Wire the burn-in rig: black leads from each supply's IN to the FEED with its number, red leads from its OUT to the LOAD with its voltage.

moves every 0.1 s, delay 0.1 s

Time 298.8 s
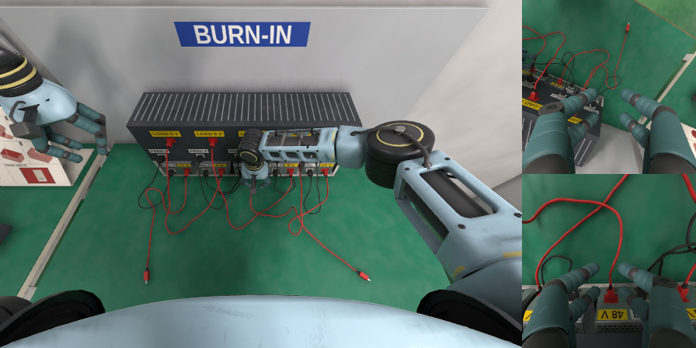C557 R498649338502599512400501505023t518480631i519519631m481520631r481480631e561566302 L415575316500600500409500458028t518522631i519478631m481478631r481522631e377542253 E500557

R513493417497535501500e524497499
R515498418497540501500e521504497
R522500426497541501500
R530501434497541501500
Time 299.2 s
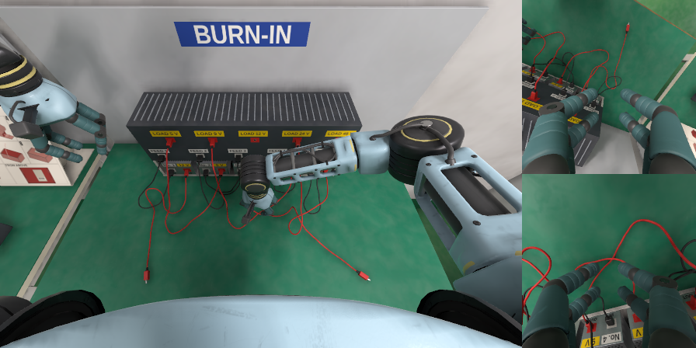C557 R502646312504599509409500541023t518480631i519519631m481520631r481480631e570563302 L415575316500600500409500458028t518522631i519478631m481478631r481522631e377542253 E500557

R542503444497542502500
R553504453497544502500
R565505461497548502500e563506474
R574506467498551502500e573502463
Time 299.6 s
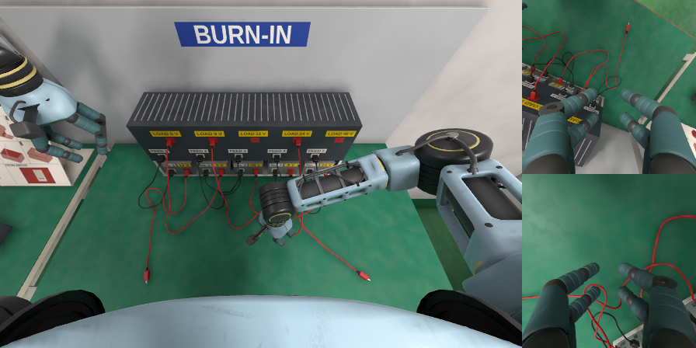C557 R515647294505600504438500578023t518480631i519519631m481520631r481480631e582566299 L415575316500600500409500458028t518522631i519478631m481478631r481522631e377542253 E500557

R580507470498553502500e578497451
R583507472499554503500e579492437
R584507472499552502500
R583506472500550502500
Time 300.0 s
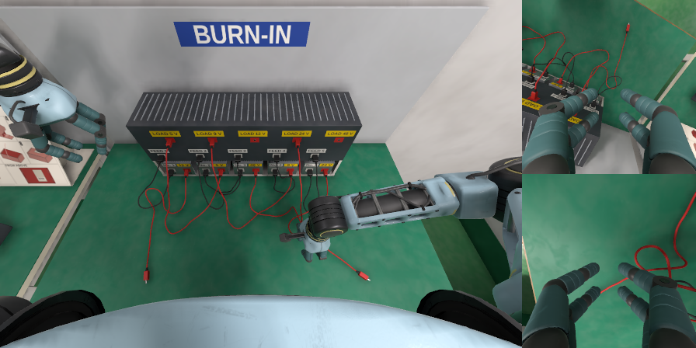C557 R540649285503600500492500600023t518480631i519519631m481520631r481480631e606566284 L415575316500600500409500458028t518522631i519478631m481478631r481522631e377542253 E500557

R578505472500545501500
R572505472500539501500
R559506474501531501500
R545509476501524500500
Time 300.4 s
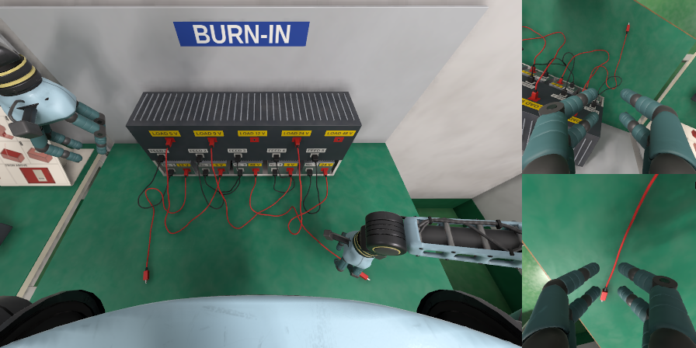C557 R565651276500600499541501591023t518480631i519519631m481520631r481480631e626559256 L415574316500600500409500458028t518522631i519478631m481478631r481522631e377542254 E500557

R528515483501517500500
R516520489500512500500
R507517494500508500500
R503510497
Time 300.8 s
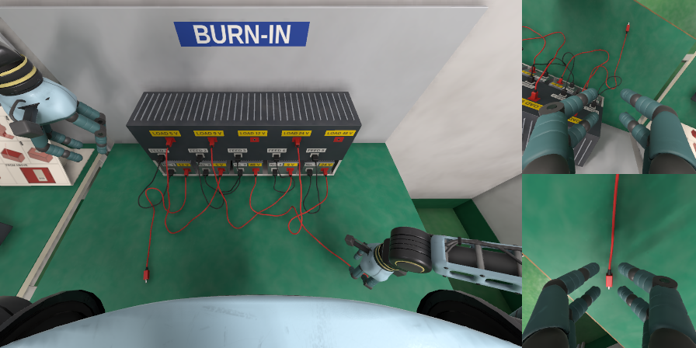C557 R575656271499600500558500581023t518480631i519519631m481520631r481480631e629555242 L415574316500600500409500458028t518522631i519478631m481478631r481522631e377542254 E500557

hold
R500501499
hold
hold
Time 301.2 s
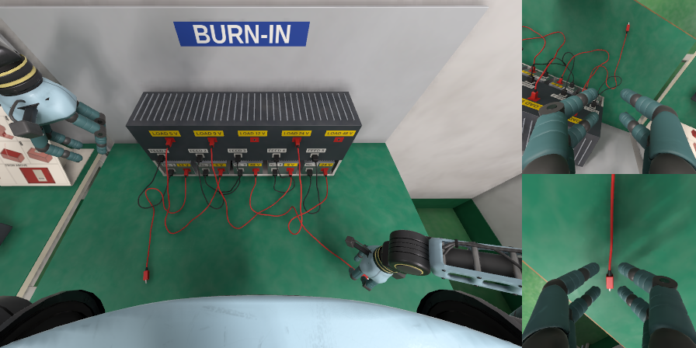C557 R575658271499600500560500580023t518480631i519519631m481520631r481480631e629556242 L415574316500600500409500458028t518522631i519478631m481478631r481522631e377542254 E500557

R500505500
R501511501500499500500
R501517500
R501520500
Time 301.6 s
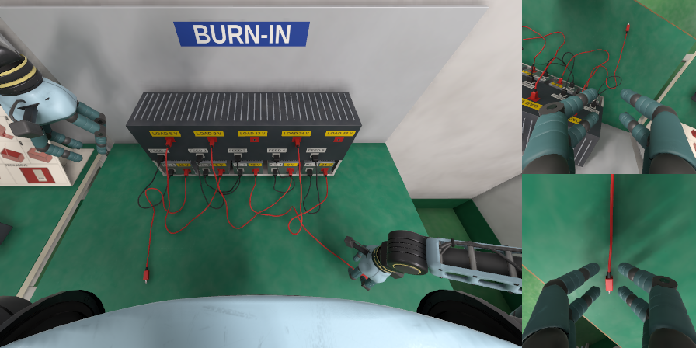C557 R575660271499600500560500580023t518480631i519519631m481520631r481480631e629557244 L415574316500600500409500458028t518522631i519478631m481478631r481522631e377542254 E500557

R501518499
R500515499
R500509499
R500506499
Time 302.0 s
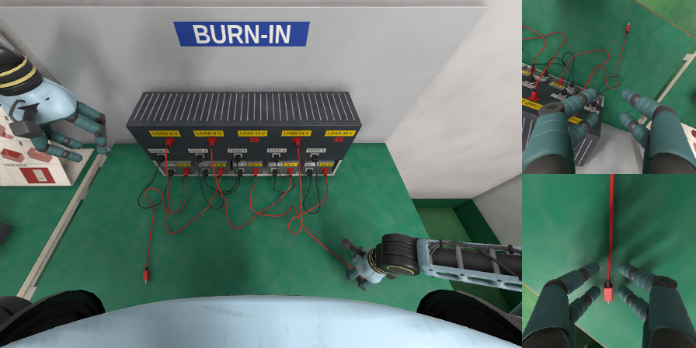C557 R575666271500600500560500580023t518480631i519519631m481520631r481480631e628559247 L415574316500600500409500458028t518522631i519478631m481478631r481522631e377542254 E500557

hold
hold
Rt500505500i500496500m500496500r500505500
hold
Rt500505500
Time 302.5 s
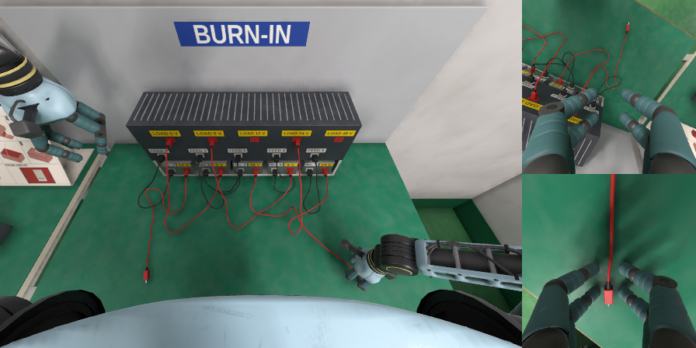C557 R575666271500600500560500580022t518481631i519519631m481520631r481481631e628560248 L415574316500600500409500458028t518522631i519478631m481478631r481522631e377542254 E500557

Rt500505500i500496500m500495500r500505500
Rt500505500m500496500r500505500
Rt500505500i500496501m500496500r500506500
Rt500505500i500496501m500495500
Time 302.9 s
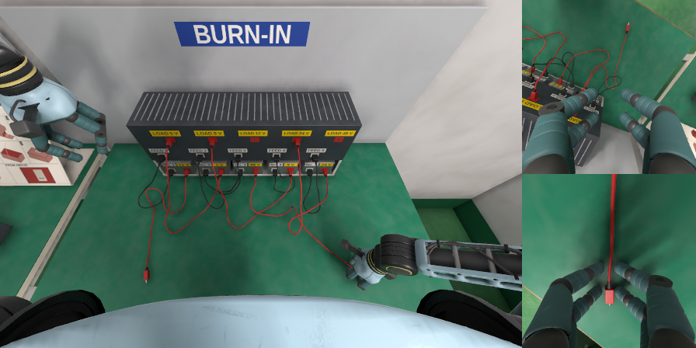C557 R575666271499600499560501580010t518488631i519514631m481514631r481483632e628560249 L415574316500600500409500458028t518522631i519478631m481478631r481522631e377542254 E500557

Rt500505500i500496500r500507499
Rt500505500i500495500m500495500r500507499
Rt500505500i500494500m500499500
Rt500506500r500503499
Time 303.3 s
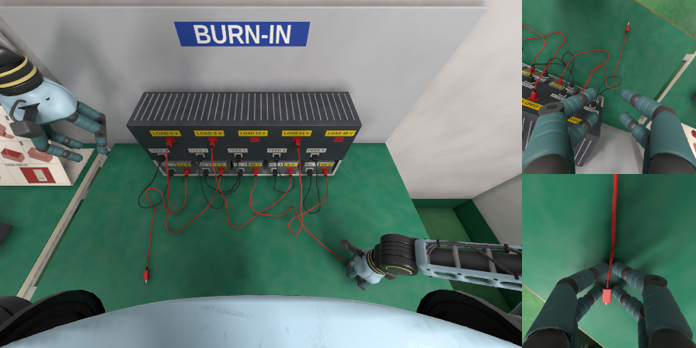C557 R575666271499600499560501580001t518493631i519511631m481511631r481483632e628560249 L415574316500600500409500458028t518522631i519478631m481478631r481522631e377542254 E500557

Rt500505499i500493499m500501500
Rt500512494i500484492m500484493r500517493
R501502501500500499500t500529480i500460470m500460472r500540473
Rt500540464i500449443m500449446r500551448
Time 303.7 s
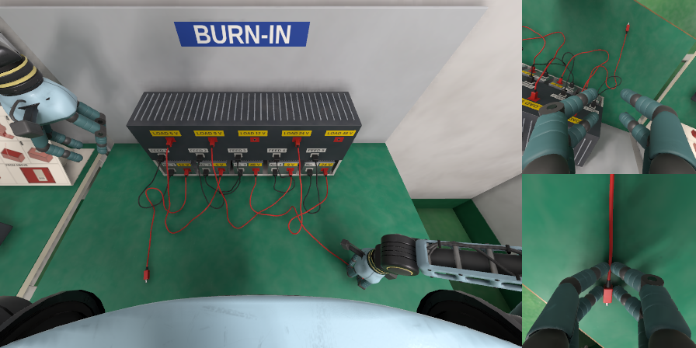C557 R575666271499600500560500580000t518494633i519510633m481511632r481486631e628560249 L415574316500600500409500458028t518522631i519478631m481478631r481522631e377542254 E500557

Rt500542459i500449434m500449437r500552439
Rt500541460i500450436r500551440
R500498499t501538464i500451437m500450438
R500494499
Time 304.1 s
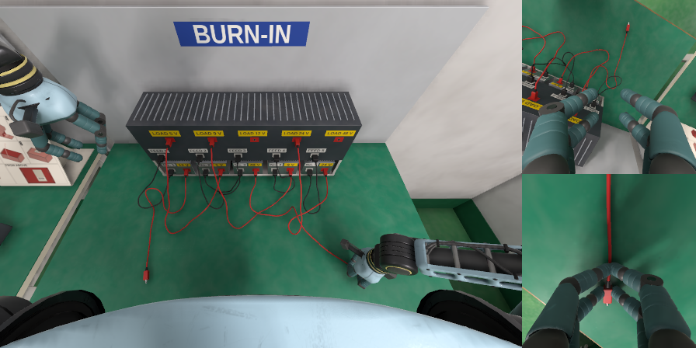C557 R575666271500600500560500580000t518498629i519506631m481509631r481488631e627560249 L415574316500600500409500458028t518522631i519478631m481478631r481522631e377542254 E500557

R500487499
R500481499
R501477499
R500476499
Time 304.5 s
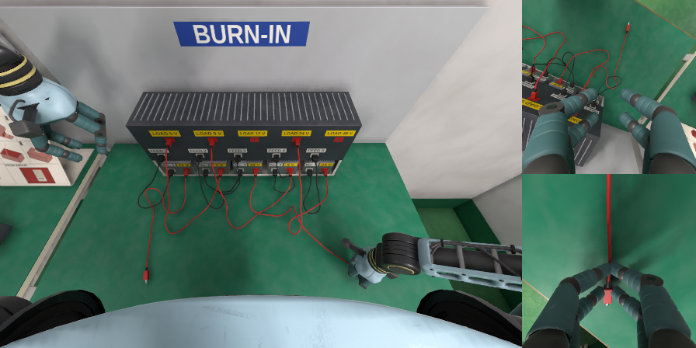C557 R575663271500600500560500580000t518498629i519507631m481509631r481488631e628559246 L415574316500600500409500458028t518522631i519478631m481478631r481522631e377542254 E500557

R500482499
R500490499
hold
hold
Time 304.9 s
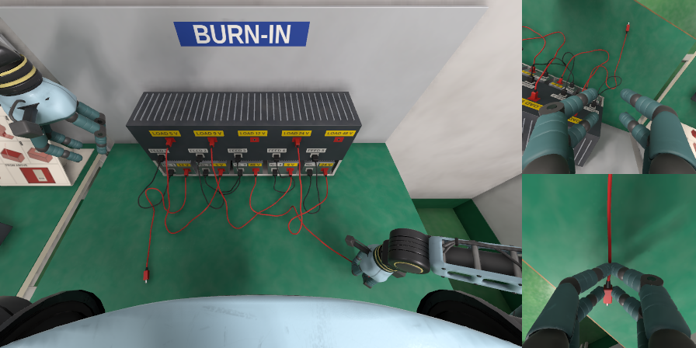C557 R575657271500600500560500580000t518498629i519507631m481509631r481488631e629556242 L415574316500600500409500458028t518522631i519478631m481478631r481522631e377542254 E500557

hold
hold
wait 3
R498490509500492500500
R496479520500482500500
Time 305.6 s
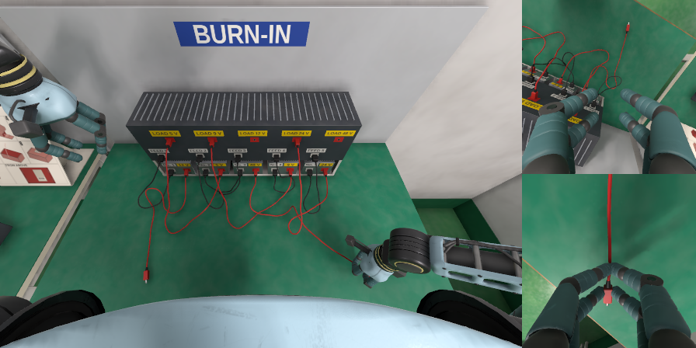C557 R575657271500600500560500580000t518498629i519507631m481509631r481488631e629556242 L415574316500600500409500458028t518522631i519478631m481478631r481522631e377542254 E500557

R493467532500470499500
R492461538500461499500
R491459540501455499500
R492459539501452499500
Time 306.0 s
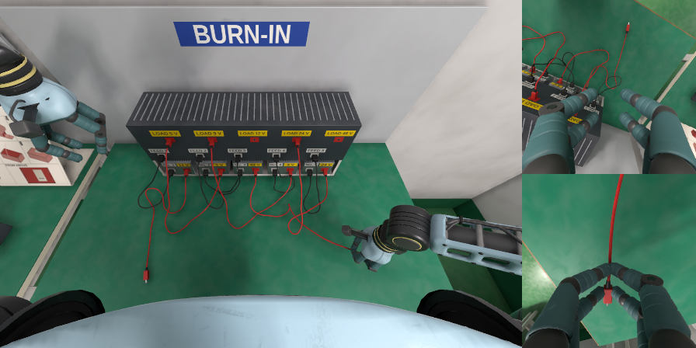C557 R573646281501600500530500595000t518498629i519507631m481509631r481488631e629555244 L415574316500600500409500458028t518522631i519478631m481478631r481522631e377542254 E500557

R492461538501450499500
R493464537500450499500
R493466537501450499500
R492468538501450500500e494494525
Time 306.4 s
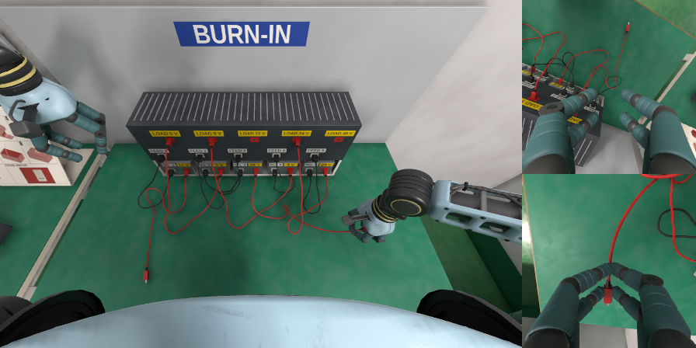C557 R571634294501600501475499597000t518498629i519507631m481509631r481488631e628554249 L415574316500600500409500458028t518522631i519478631m481478631r481522631e377542254 E500557

R492469539501450500500e493494526
R492471540501450500500e492492528
R492472542501450500500
R492473545502450500500
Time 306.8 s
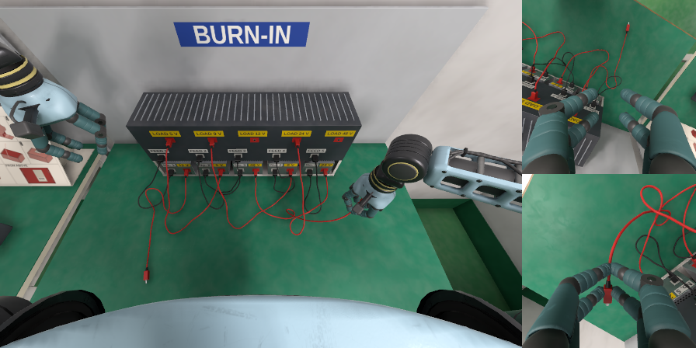C557 R568624307500600502427499568000t519498629i519507631m481509631r481488631e626552257 L415575316500600500409500458028t518522631i519478631m481478631r481522631e377542254 E500557

R491474549502451500500
R491476553502452500500
R492482556501458500500
R494488556501466500500
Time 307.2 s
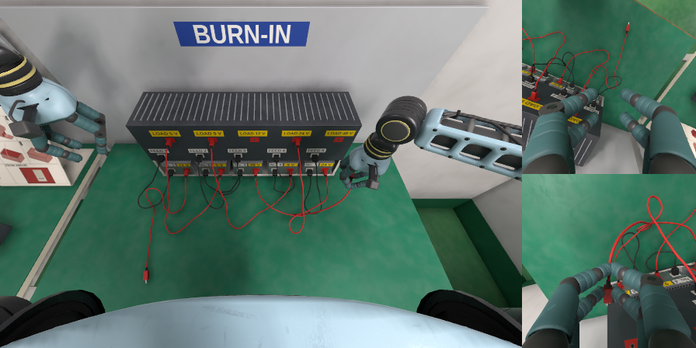C557 R565616324498600503402498520000t519498629i519507631m481509631r481488631e622550268 L415574316500600500409500458028t518522631i519478631m481478631r481522631e377542254 E500557

R496495549501479500500
R498500538e482498524
R500502523
hold
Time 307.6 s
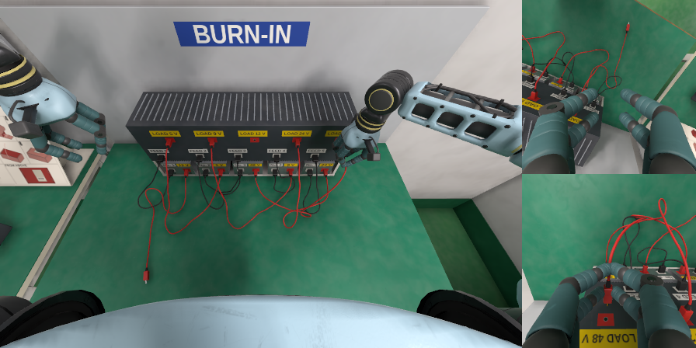C557 R564614339497600502400497496000t519498629i519507631m481509631r481488631e615550278 L415575316500600500409500458028t518522631i519478631m481478631r481522631e377542253 E500557

hold
R501500500501500500500
Rt500537465
hold
hold
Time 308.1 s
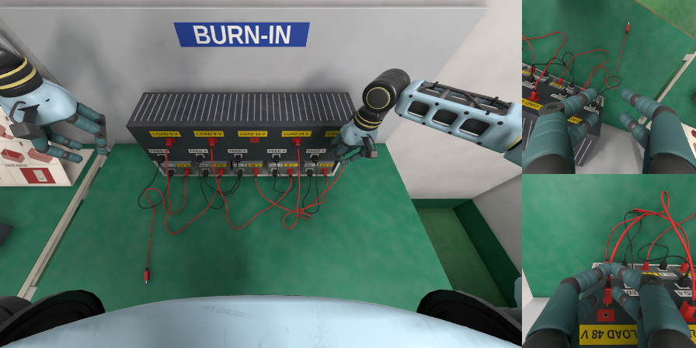C557 R564615341497600503400497495000t519498629i519507631m481509631r481488631e613550280 L415575316500600500409500458028t518522631i519478631m481478631r481522631e377542253 E500557

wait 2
R501500502
R501500505
R501500508
R500500509
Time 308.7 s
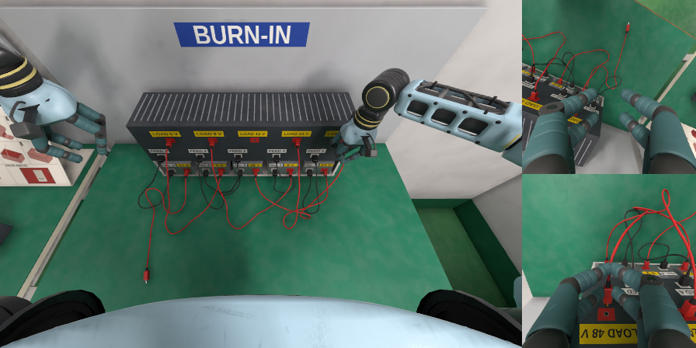C557 R564615342497600503400497495000t519498629i519507631m481509631r481488631e613550281 L415575316500600500409500458028t518522631i519478631m481478631r481522631e377542253 E500557

R500500509
R500499508
R501499507
R501499507
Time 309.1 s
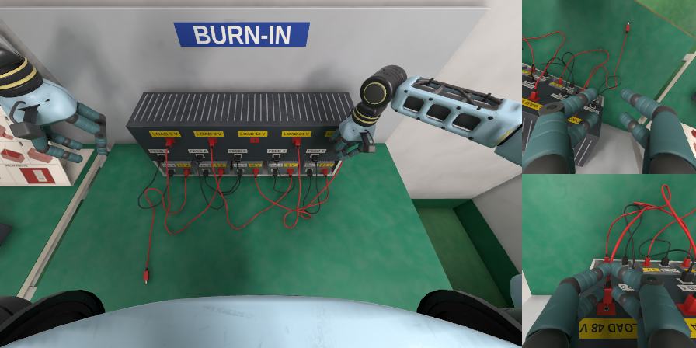C557 R564615346497600503400497495000t519498629i519507631m481509631r481488631e611550282 L415575316500600500409500458028t518522631i519478631m481478631r481522631e377542253 E500557

R500499507
R500498507
R500498508
R500498509
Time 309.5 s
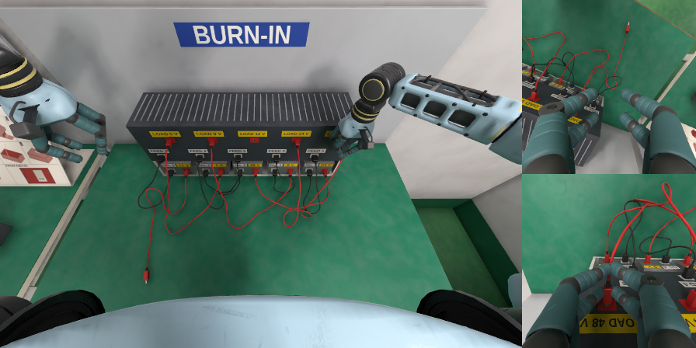C557 R564615348497600503400497496000t519498629i519507631m481509631r481488631e610550284 L415575316500600500409500458028t518522631i519478631m481478631r481522631e377542253 E500557

R500498511
R500498512
R500499511
hold
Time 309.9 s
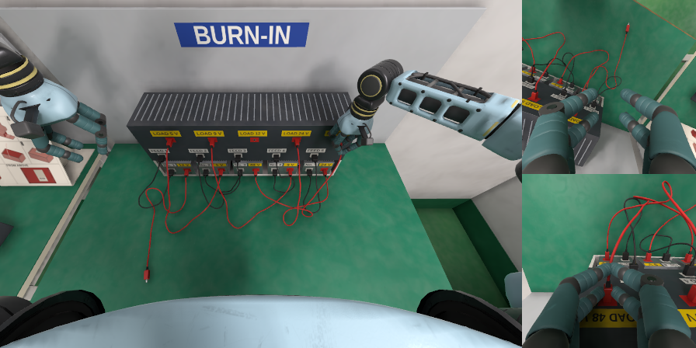C557 R564615351497600502400498495000t519498629i519507631m481509631r481488631e608550287 L415575316500600500409500458028t518522631i519478631m481478631r481522631e377542255 E500557

R500499505
R500499503
hold
hold
